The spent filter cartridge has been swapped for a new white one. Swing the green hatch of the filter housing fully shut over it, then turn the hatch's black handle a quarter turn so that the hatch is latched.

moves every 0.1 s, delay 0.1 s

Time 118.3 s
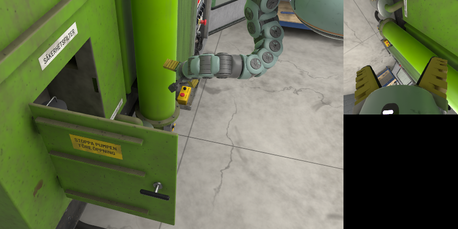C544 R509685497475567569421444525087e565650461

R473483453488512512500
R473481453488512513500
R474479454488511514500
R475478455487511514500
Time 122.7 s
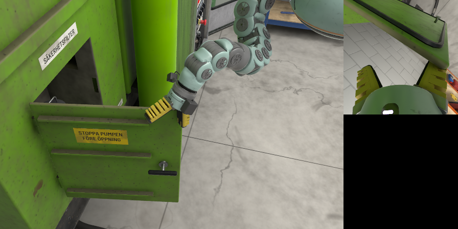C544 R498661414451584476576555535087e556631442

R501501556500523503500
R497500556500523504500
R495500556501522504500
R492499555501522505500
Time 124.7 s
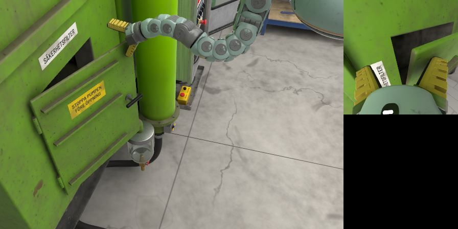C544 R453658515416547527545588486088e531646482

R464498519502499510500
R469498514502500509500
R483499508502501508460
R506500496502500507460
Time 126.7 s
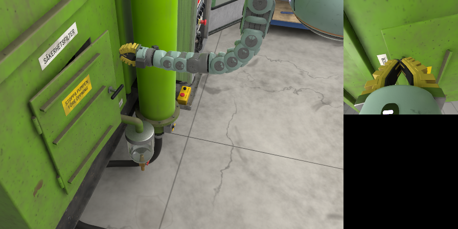C544 R457672512404500527500600500000e547666488

R500520500e500520500
R500525500e500522501
R500527500e499523501
R500524500e500522500
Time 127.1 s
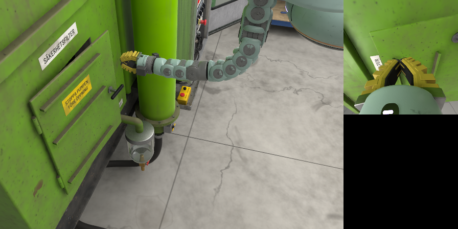C544 R457681512404500527500600500000e546674488

R500521500e500521500
R500520500e500521500
R500521500e500521500
R500522500e500521500
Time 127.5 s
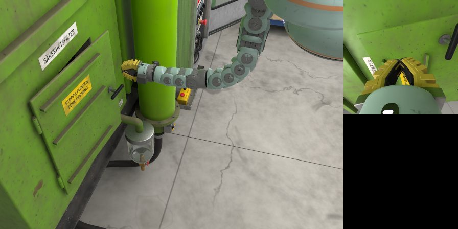C544 R457690512404500527500600500000e546684488

R500520500e500521500
R500520500e500521500
R500520500e500521500
R500521500e500521500
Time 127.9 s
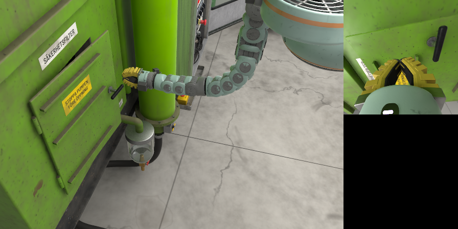C544 R457699513404500527500600500000e546693488

R500521500e500521500
R500521500e500521500
R500520500e500521500
R500521500e500521500
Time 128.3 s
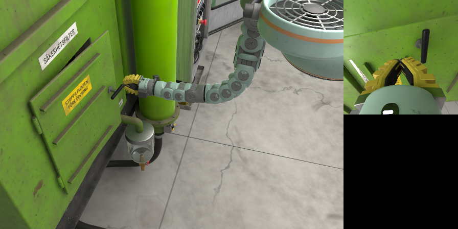C544 R457709513404500527500600500000e546702488

R500521500e500521500
R500521500e500521500
R500521500e500521500
R500520500e500521500
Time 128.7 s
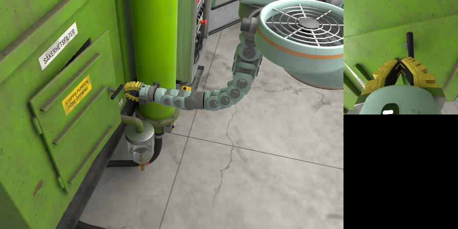C544 R457718513404500527500600500000e546711488

R500517500e500520499
R500512500e500517499
R500507500e500510499
Re500503500
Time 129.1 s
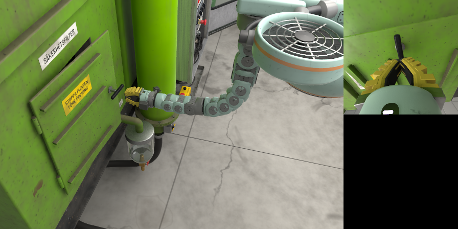C544 R457725513404500527500600500000e546719488

hold
hold
hold
hold
R492500504
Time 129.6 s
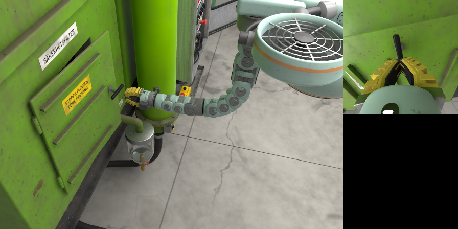C544 R457725512404500527500600500000e546720488

R483499508
R479498510
R481500509
R482501509
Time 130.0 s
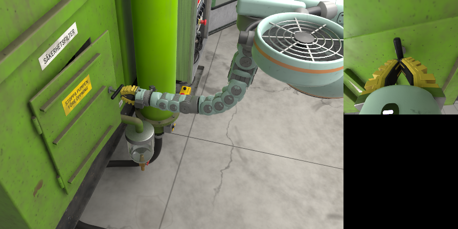C544 R451724515404500527500600500000e541719491

R480499511
R480499511
R481499510
R484500509
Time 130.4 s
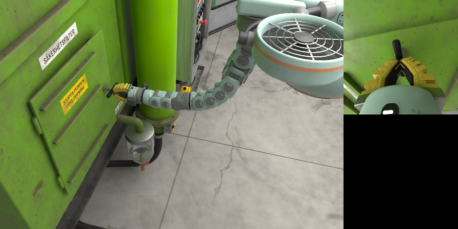C544 R443725520404500527500600500000e532717495

R485500508
R486499508
R488499507
hold
